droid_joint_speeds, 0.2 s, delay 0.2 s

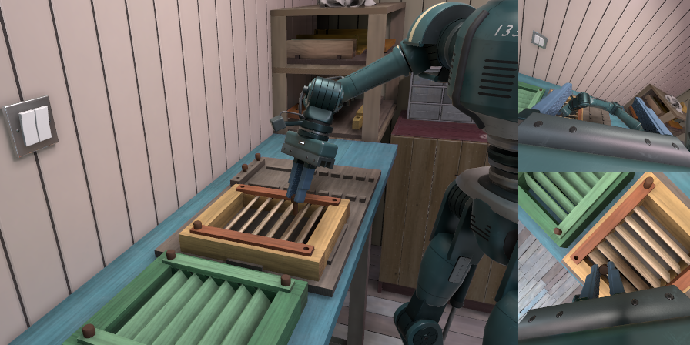R joints 59 24 -66 107 49 -93 48, 474 -40 150, 33 14 -93, 38 -93 -1, 16. L joints 82 44 -8 143 -89 84 67, 284 101 574, 60 -78 -18, -70 -62 35, 110. Torso joints 485. Base. Camera 713 720 529, -19 -90 -38, -97 22 -4

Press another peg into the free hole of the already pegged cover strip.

[0.01, -0.32, -0.12, -0.35, -0.05, 0.17, -0.23, 1.00, 0.02, -0.01, -0.02, 0.00, -0.01, 0.00, 0.01, 0.00, 0.000, 0.000, 0.000, 0.00]
